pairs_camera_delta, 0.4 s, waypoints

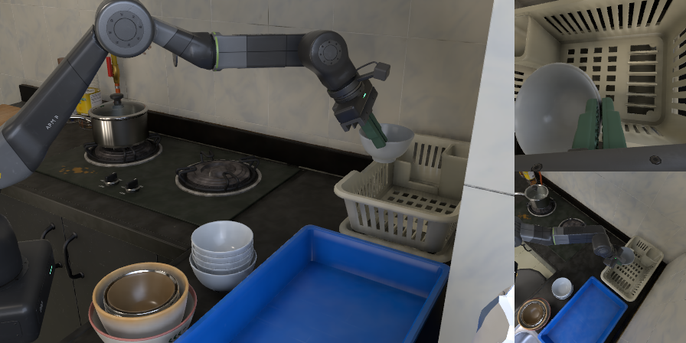R 251 -64 1080, 57 73 38, -38 64 -66, 4. Camera 618, -1 -92 -40

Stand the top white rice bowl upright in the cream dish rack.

position x=+60 y=-6 z=+28 rotation rx=+0.2 ry=-7.6 rz=-4.0 grip=-4
